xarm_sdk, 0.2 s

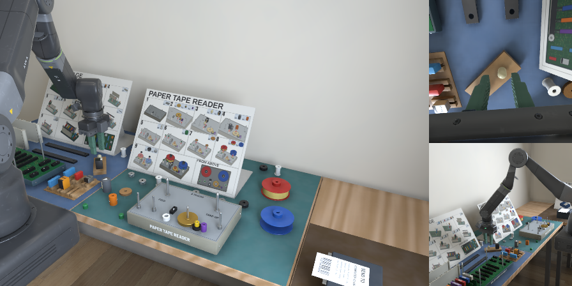R 578 196 805, -1 -1 -100, 100 0 -1, 31. Base. Camera -280 -650 1389, 82 37 -43, 42 -91 4
arm.set_servo_cartesian([577.9, 196.3, 805.2, -179.7, 0.5, 90.3])
arm.set_gripper_position(239)
base.move(0.0, 0.0, 0.0)

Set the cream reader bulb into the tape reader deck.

arm.set_servo_cartesian([578.3, 196.4, 803.0, -179.8, 0.2, 90.3])
base.move(0.1, -0.1, 0.0)
